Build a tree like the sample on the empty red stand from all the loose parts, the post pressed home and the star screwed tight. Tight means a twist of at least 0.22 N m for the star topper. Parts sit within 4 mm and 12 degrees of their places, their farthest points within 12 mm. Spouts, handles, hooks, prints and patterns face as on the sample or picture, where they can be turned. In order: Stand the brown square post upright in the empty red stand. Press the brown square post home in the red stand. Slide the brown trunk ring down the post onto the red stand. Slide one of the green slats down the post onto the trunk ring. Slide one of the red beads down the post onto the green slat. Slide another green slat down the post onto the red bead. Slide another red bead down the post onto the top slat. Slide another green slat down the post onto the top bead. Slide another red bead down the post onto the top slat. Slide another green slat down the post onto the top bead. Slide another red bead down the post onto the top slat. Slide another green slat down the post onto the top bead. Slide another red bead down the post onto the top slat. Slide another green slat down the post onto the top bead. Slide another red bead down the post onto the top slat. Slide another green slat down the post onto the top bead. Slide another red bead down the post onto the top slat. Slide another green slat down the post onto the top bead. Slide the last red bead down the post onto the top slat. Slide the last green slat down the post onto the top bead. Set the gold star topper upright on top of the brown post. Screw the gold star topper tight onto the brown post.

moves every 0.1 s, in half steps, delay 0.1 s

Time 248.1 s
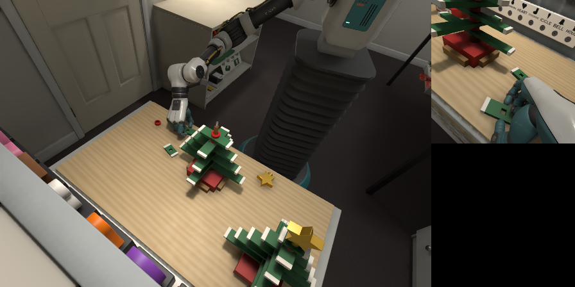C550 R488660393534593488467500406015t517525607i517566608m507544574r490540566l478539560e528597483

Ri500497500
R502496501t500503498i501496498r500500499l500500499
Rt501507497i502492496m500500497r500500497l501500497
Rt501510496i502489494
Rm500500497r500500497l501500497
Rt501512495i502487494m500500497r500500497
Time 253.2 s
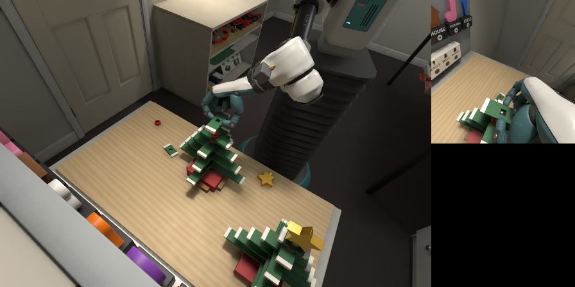C550 R510600348483593469415503553013t517527607i517565608m507545563r490543556l478542551e573593413

R502528501
R502530501
R504524501
R504514501
hold
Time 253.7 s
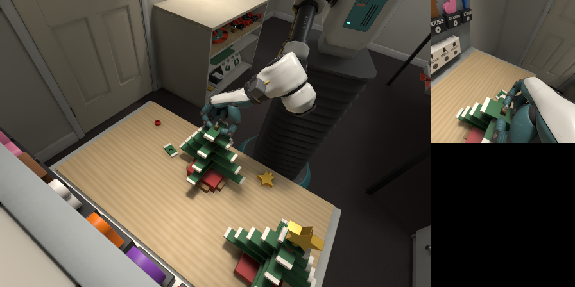C550 R510608348483593469415503553013t517527607i517565608m507545563r490543556l478542551e573596415

hold
hold
R503496503t500506497i501493497
Rt501500500i500499500
Rt500498500i500502500
Rt499495501i500504500
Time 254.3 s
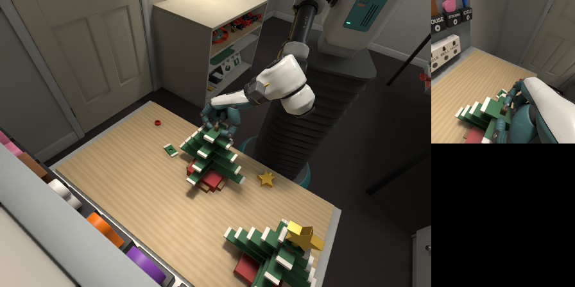C550 R510608348483594469415503553014t518527607i517565609m507545563r490543556l478542551e573596415

Rt498493500i499508499m500499503r500499502l500499501
Rt499496499i499506499m500499507r500496504l501498505
Rt500499499m500498507r500499505l500499503
Rm500500506r500499503l501498505
Rm500500505r500501504l500500503
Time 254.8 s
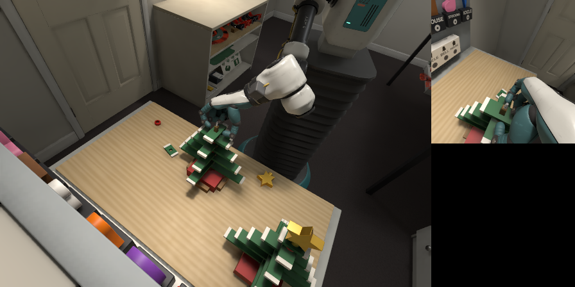C550 R510608348483593469415503553023t516521607i516573608m507543570r490541560l478541554e573596415

R504494501i500499500
R509486510r500501503l500500502
R517474523r500500502
R518466538
R515462552501500503500r500499501l501500501
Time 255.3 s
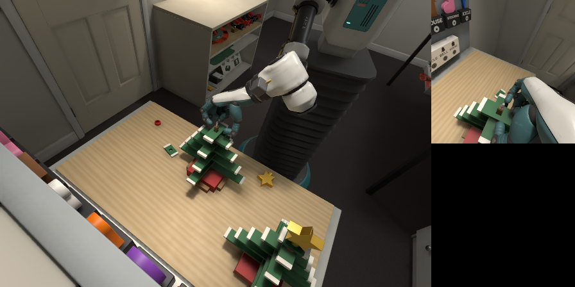C550 R512605351483593468415503553022t516521607i517572608m507544574r490541565l478540558e574598416

R497474567502502507500r500499501
R469500580505504510500l501499501
R446528578504504512500
R435548568505504510500
R433560557505502510500
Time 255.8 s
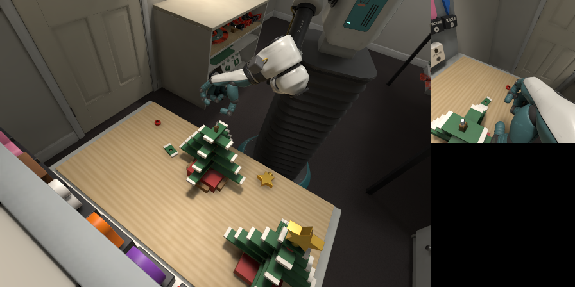C550 R505606368476593471416496555022t516521607i517572608m507544574r490540566l479539560e568608429

R431564550504502508500
R430568551
R432564554
R434562559500500500500
R433560563499500497500
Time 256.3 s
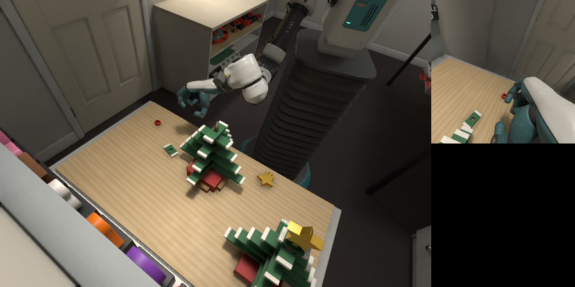C550 R486623381472592473417491556022t516521607i517572608m507544574r490540566l479539560e555613447

R434558565499500496500
R433556567498500495500
R436556566498498495500
R438556565496498494500
R449552554496500494500
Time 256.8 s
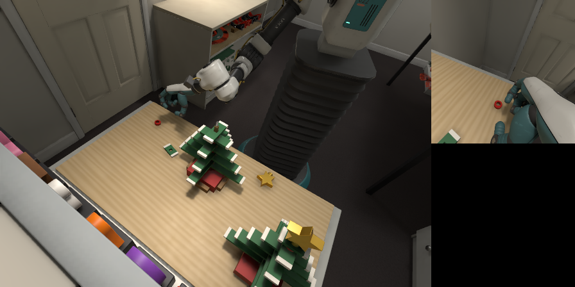C550 R469639397476593472417496555022t516521607i517572608m507544574r490540566l479539560e543610466

R462542540496500494500
R477528522
hold
hold
hold
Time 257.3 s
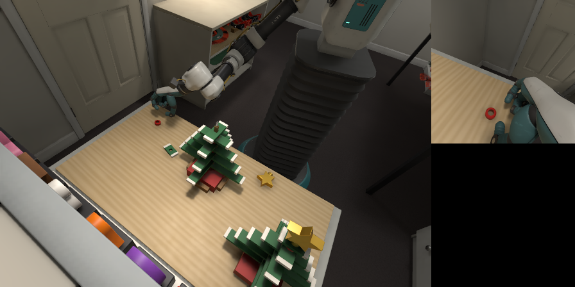C550 R461648404480593469417500555022t516521607i517572608m507544574r490540566l479539560e540609471

R502496501
R500498500
R492510493
R484526486
R481540482
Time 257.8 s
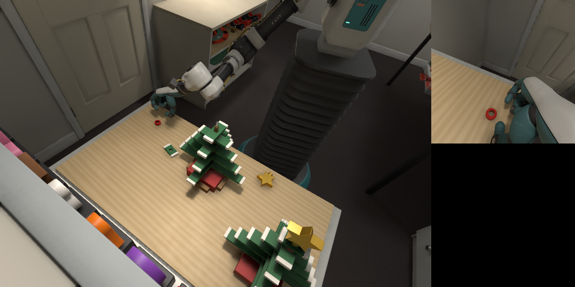C550 R460649403480593469417500555022t516521607i517572608m507544574r490540566l479539560e540609468

R484544486
R492538493
R499526497
R502512501
hold
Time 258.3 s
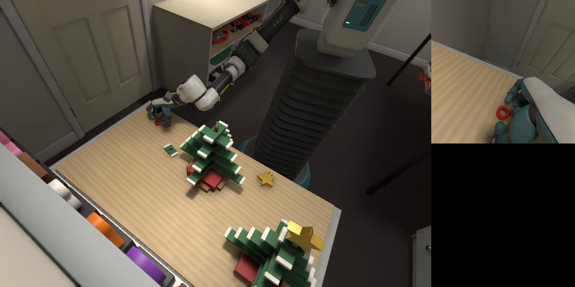C550 R457659401480593470417500555022t516521607i517572608m507544574r490540566l479539560e543609462

hold
hold
Rt501505500i501495500
hold
Ri501495500
Rt500502500i500495500
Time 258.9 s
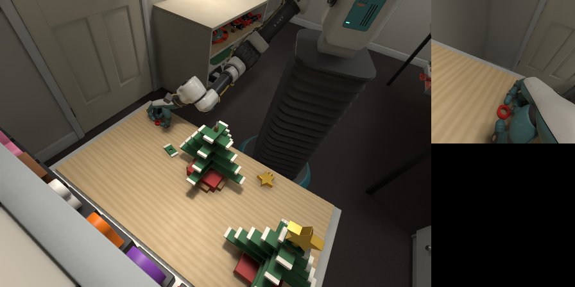C550 R457659401480593469417500555015t517525607i518567608m507544574r490540566l479539560e543609462

Rt500502500i500495500
Rt500502500i500495500
Rt500503500i500495500
Rt500501499i500498499
Rt500504497i501496497m500500497r500500498l500500498
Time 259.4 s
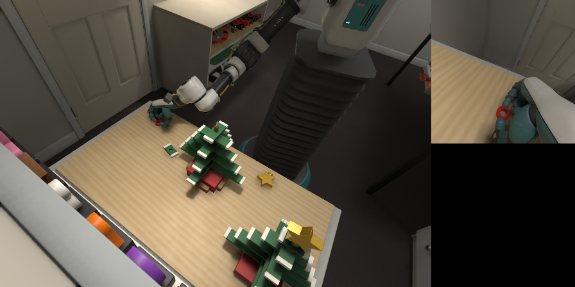C550 R457659401479593469417500555011t517527607i518562608m507544574r490540566l479539560e543609462

Rt500507496i501494496r500500497
Rm500500497r500500497l501500497
R502494501t501507498i502491497m500500497r500500497
R502486501m500500497r500500497l501501497
R502472501m500500497r500500497
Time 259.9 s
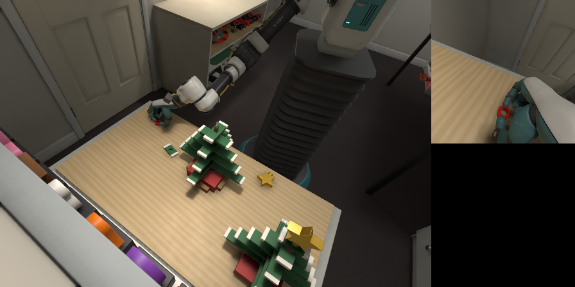C550 R457659401480593469417500555009t518529607i518563608m507544569r490540561l479539556e542609462

R509452493500494500500
R518430479500482500500m500500497r500501497l500500498
R531418460500472500500
R543418445502468501500i501491495m500500497l500500498
R554422439503466499500m500501498r499501498l500501498
